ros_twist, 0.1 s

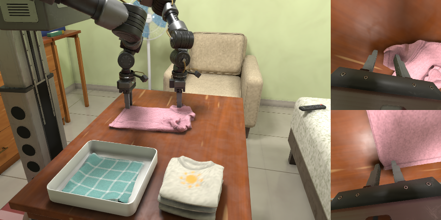R 292 88 18, 0 -6 -100, -2 -100 6, 30. L 519 134 19, 0 -4 -100, 12 -99 4, 44. Camera 603 -952 510, -12 89 -44, 99 13 0

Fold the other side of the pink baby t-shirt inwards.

right_twist: {linear: {x: 0.000, y: 0.000, z: 0.000}, angular: {x: 0.00, y: 0.00, z: 0.00}}
right_gripper: {position: 0.030}
left_twist: {linear: {x: 0.000, y: 0.000, z: -0.017}, angular: {x: 0.00, y: 0.00, z: 0.00}}
left_gripper: {position: 0.044}
